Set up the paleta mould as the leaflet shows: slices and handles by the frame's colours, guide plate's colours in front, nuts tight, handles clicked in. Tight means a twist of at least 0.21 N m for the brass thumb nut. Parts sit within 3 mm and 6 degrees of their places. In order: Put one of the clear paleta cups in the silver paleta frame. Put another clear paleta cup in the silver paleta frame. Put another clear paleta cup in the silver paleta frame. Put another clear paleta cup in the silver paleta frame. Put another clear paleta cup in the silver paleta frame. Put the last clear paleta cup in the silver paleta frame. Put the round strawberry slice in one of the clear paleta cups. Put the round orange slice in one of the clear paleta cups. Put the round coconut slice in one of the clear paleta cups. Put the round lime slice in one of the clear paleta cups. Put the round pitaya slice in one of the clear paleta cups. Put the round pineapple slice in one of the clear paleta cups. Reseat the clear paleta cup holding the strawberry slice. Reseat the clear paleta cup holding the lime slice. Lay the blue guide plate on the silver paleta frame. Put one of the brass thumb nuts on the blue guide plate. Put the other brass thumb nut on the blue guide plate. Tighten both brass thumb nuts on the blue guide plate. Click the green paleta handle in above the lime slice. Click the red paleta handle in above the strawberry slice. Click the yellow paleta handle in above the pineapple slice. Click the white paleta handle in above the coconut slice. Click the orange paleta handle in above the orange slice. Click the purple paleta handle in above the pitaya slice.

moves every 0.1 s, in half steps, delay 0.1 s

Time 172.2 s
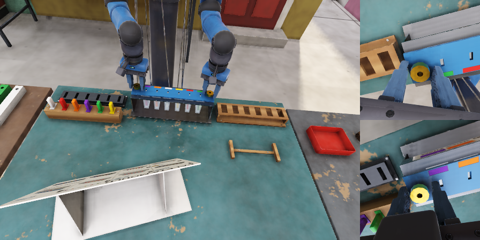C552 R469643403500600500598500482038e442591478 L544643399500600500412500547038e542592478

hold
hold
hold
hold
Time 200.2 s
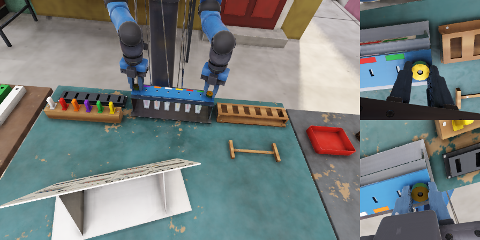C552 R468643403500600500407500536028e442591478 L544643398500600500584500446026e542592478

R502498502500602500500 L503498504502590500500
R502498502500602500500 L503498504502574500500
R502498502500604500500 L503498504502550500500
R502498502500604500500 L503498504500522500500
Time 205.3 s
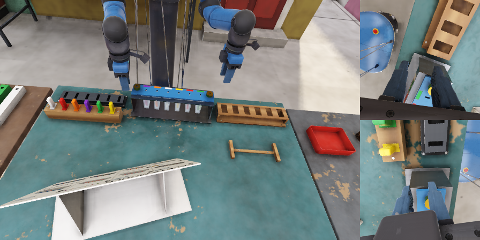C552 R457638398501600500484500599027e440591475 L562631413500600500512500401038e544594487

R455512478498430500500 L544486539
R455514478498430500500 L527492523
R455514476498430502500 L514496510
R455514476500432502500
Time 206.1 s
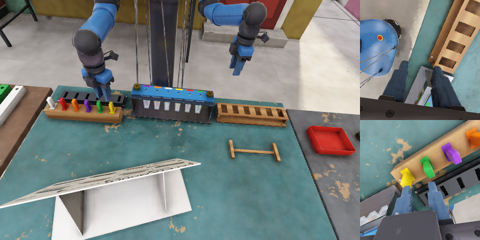C552 R436645387501600500404501527027e435588467 L570628421500600500512500401038e543594492

R473506487500458500500
R482504491500474500500
R493502497500486500500
hold
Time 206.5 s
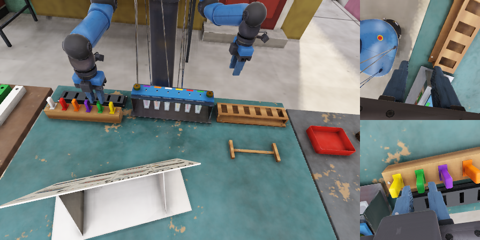C552 R432646385501600500400501504027e433587464 L570628421500600500512500401038e543594492

hold
hold
R498508500498500502500
R498520500
R500532500
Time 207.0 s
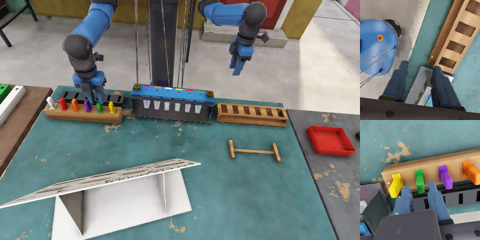C552 R432648385500600500400500504027e434587465 L570628421500600500512500401038e543594492

R500536500
R500532500
R500524500
hold
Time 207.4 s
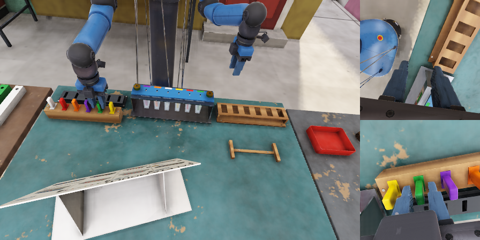C552 R432655385500600500400500504027e433587464 L570628421500600500512500401038e543594492

hold
R500500502500500500479
hold
R500500500
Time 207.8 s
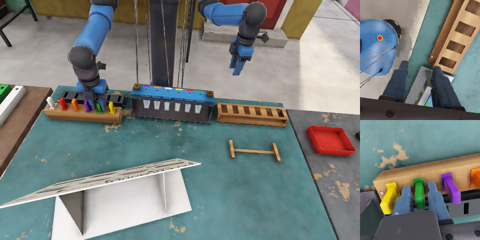C552 R432656385500600500400500504027e433587464 L570628421500600500512500401038e543594492

hold
hold
hold
hold
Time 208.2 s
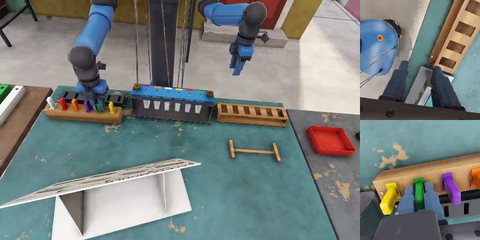C552 R432656385500600500400500504016e433587464 L570628421500600500512500401038e543594492

hold
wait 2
R500484500
R500464500
R500438500
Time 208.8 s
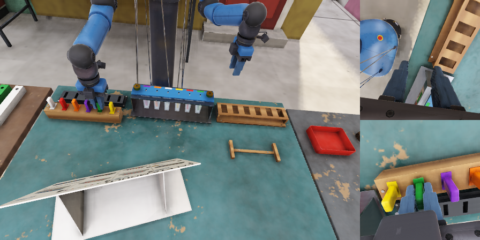C552 R432652385500600500400500504015e433587465 L570628421500600500512500401038e543594492

R502416502
R506404501
R513406502
R531424504
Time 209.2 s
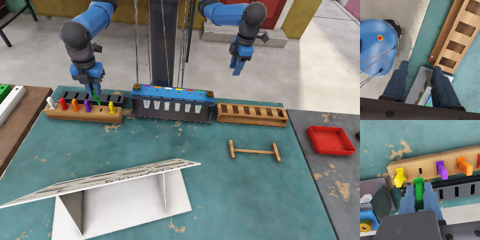C552 R433632385500600499400500504015e434587464 L570628421500600500512500401038e543594492

R554446506
R577468510502502500500
R594484513
R602494514500502500500
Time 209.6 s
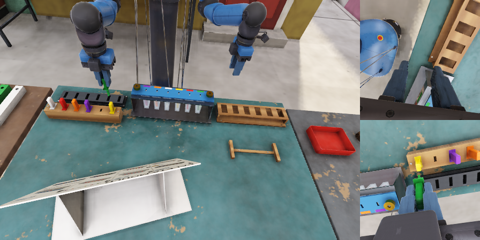C552 R449624387500600500400500505015e439586464 L570628421500600500512500401038e543594492

R604498513
R604502513500502498500
R604502513
R604504513
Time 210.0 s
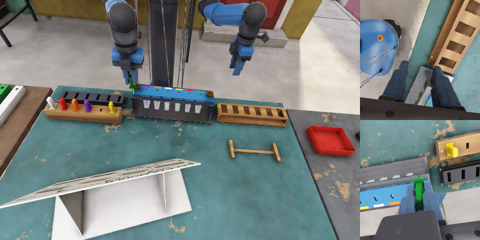C552 R473625390500600500400500507015e447585463 L570628421500600500512500401038e543594492

R604506513
R604506513
R602506514500502500500
R603506515
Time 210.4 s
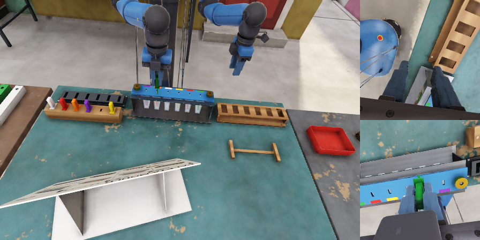C552 R496626393499600500400499507015e457582461 L570628421500600500512500401038e543594492

R604506513
R604506513
R602506514
R598506512
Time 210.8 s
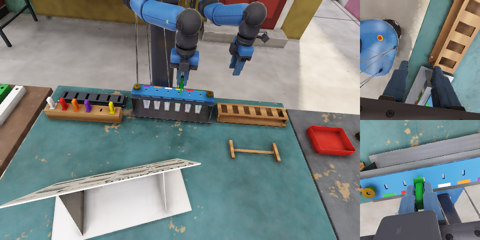C552 R519628397499600500400499507015e469576458 L570628421500600500512500401038e543594492

R592506511
R569504508
R542500504
R519500503
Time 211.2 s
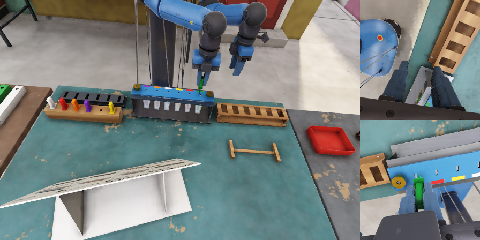C552 R534629399499600500400499507015e477570456 L570628421500600500512500401038e543594492

hold
hold
hold
R495508497
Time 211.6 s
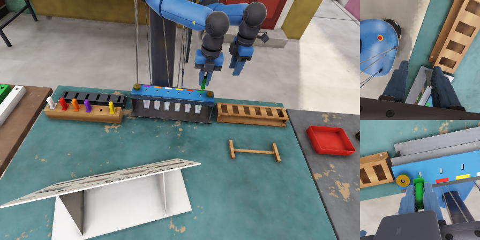C552 R535629399500600500400500507015e479569455 L570628421500600500512500401038e543594492

R495518495
R495524497
R498528498
R500534500
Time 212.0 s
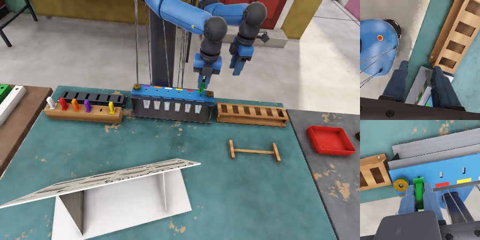C552 R534633398500600500400500507015e479568455 L570628421500600500512500401038e543594492

R500536500
R500532500
R500526500
R500520500
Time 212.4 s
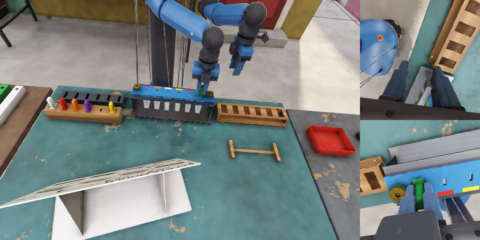C552 R535641398500600500400500507015e479567454 L570628421500600500512500401038e543594492

R498522500
R496522501500500500500
hold
R495514497
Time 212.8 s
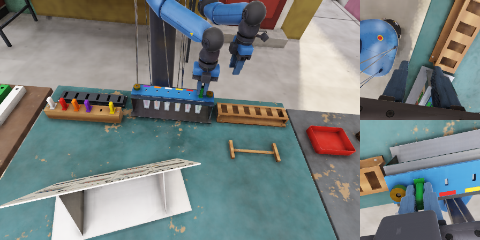C552 R535641398501600499400501507015e480566454 L570628422500600500512500401038e543594492

R495508497
R495502497
R495496497
R495494497
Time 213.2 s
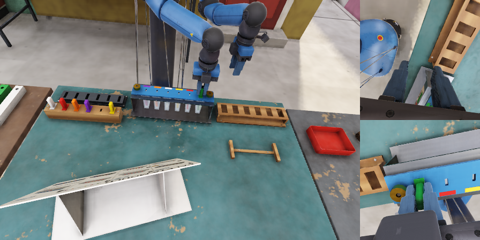C552 R535641398500600500400500507015e479568454 L571628421500600500512500401038e543594492

hold
hold
R497494496500500500512
hold
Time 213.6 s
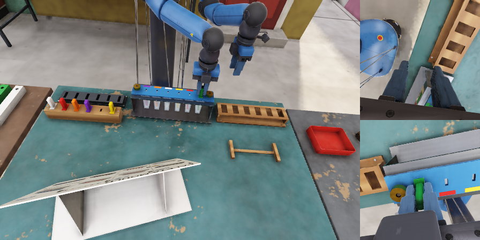C552 R535641398500600500400500507015e479568454 L571628421500600500512500401038e543594492

hold
hold
hold
hold
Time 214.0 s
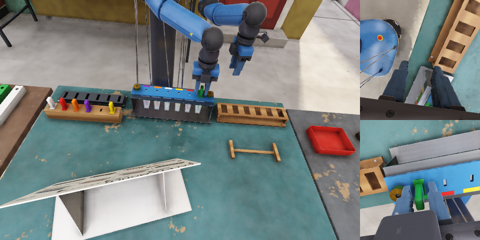C552 R534640398500600500400500507027e479568454 L570628421500600500512500401038e543594492

hold
hold
hold
R500500502
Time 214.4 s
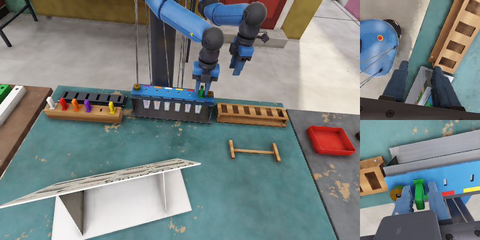C552 R535640398500600500400500507027e479568454 L570628421500600500512500401038e543594492

hold
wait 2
R500488490
R498476478
R493462463
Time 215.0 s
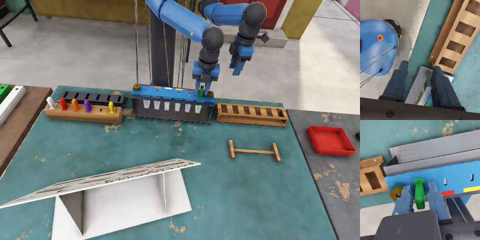C552 R535639397500600500400500507027e480566453 L570628421500600500512500401038e543594492

R483454452
R466462460
R447480475
R422498488
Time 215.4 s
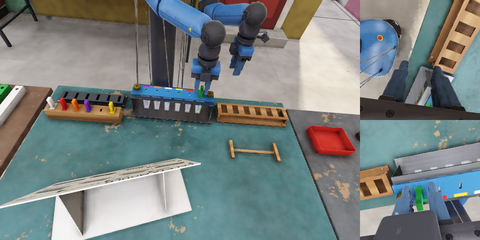C552 R529631388500600500400500507027e476566449 L570629421500600500512500401038e543594492

R406508497
R396512501500498500500
R394514501
R396514501
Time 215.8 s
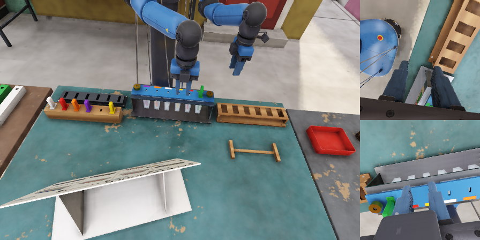C552 R508632387501600500400501506027e462577455 L570628421500600500512500401038e543594492

R396514501500500502500
R396514501
R396512501
R396512501
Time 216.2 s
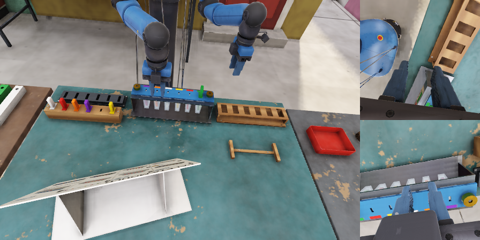C552 R485635387500600500400500506027e451583460 L570628421500600500512500401038e543594492

R396514501
R396514501500498502500
R396512499
R396512499
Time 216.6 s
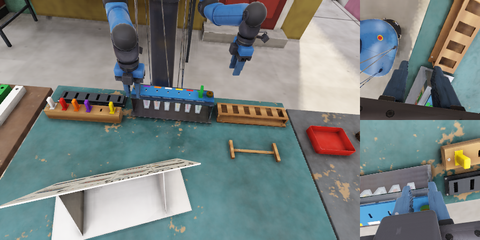C552 R462638387500600500400500505027e442586464 L570628421500600500512500401038e543594492

R396514501
R396512501
R396512501
R396512501500498500500
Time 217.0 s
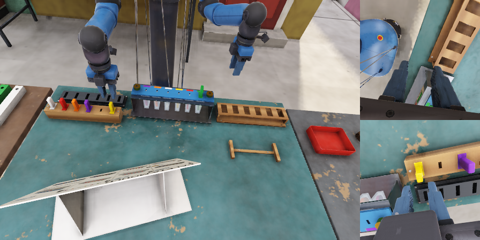C552 R438641386500600500400500505027e435588466 L570628421500600500512500401038e543594492

R396512501
R396512499
R398512499
R400512500
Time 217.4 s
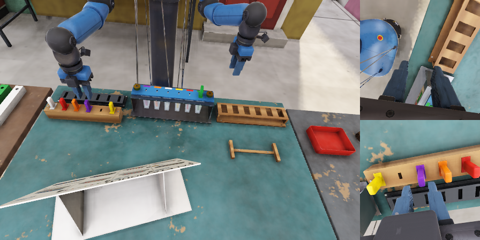C552 R418643386501600500400501504027e429587465 L570628421500600500512500401038e543594492

R409510501
R433506500
R457504500
R480502500
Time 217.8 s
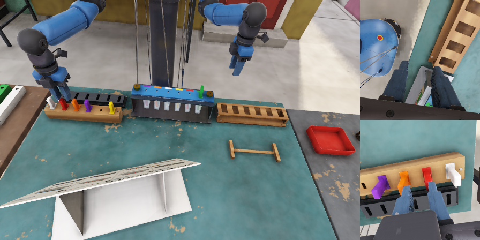C552 R399646386501600500400501504027e422585462 L570628421500600500512500401038e543594492

hold
hold
hold
R502508502
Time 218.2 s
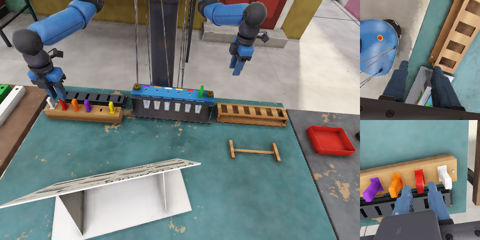C552 R396646386500600500400500504027e421585462 L570628421500600500512500401038e543594492

R500520502
R500532500
R500538500
R500532500
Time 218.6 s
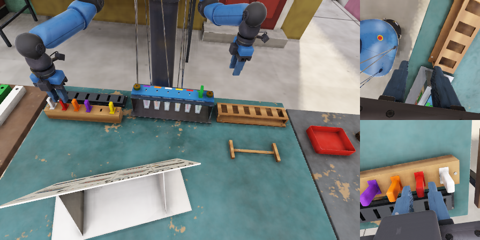C552 R396650386500600500400500504027e421585462 L570628421500600500512500401038e543594492

R500522500
R500512500
hold
hold
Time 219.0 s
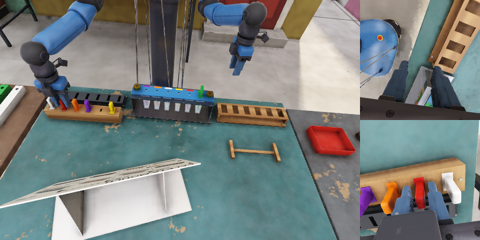C552 R396656386500600500400500504027e421584461 L570628421500600500512500401038e543594492

R500498500498500500479
hold
hold
hold
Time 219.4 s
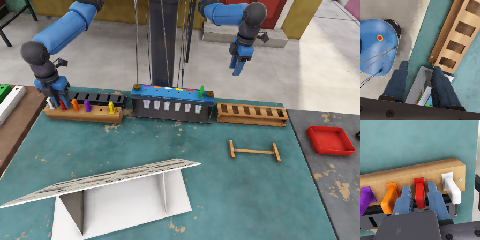C552 R396656386500600499400500504027e421585461 L570628421500600500512500401038e543594492

hold
hold
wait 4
R500500498
hold
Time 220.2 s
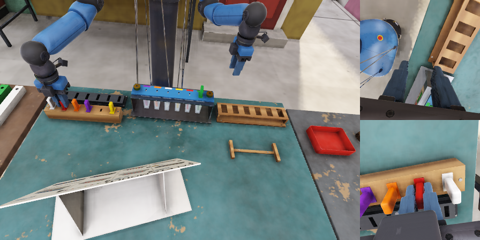C552 R396656386500600499400500504015e421584461 L570628421500600500512500401038e543594492

hold
hold
R500486500
R500466500
R500438502
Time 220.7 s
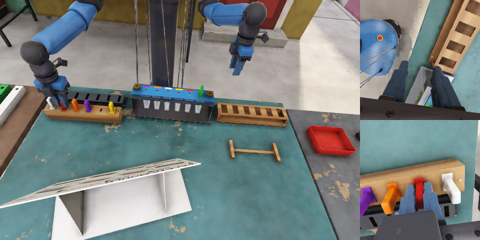C552 R396655386500600499400500504015e421585461 L570628421500600500512500401038e543594492

R500414502
R506404501
R514408501
R533424504
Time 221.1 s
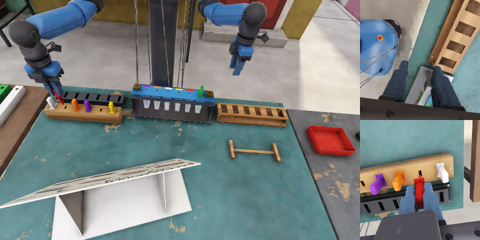C552 R397635386500600499400500504015e422585462 L570628421500600500512500401038e543594492

R554446506502500500500
R579470508
R595486509
R604496511
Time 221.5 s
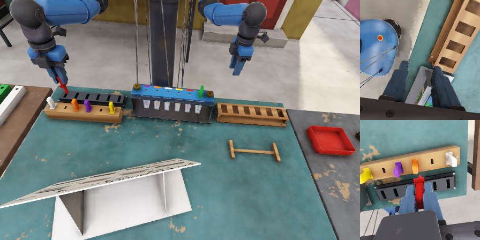C552 R411625387499600499400499504015e428586464 L570628421500600500512500401038e543594492

R606500511502502500500
R605500509
R604500511500502498500
R604500511
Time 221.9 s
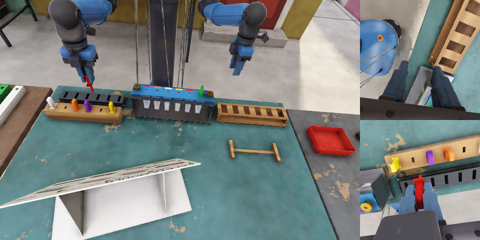C552 R432624389499600500400499505015e434588466 L570628421500600500512500401038e543594492

R603500509
R603500509
R605500509500502498500
R605500509
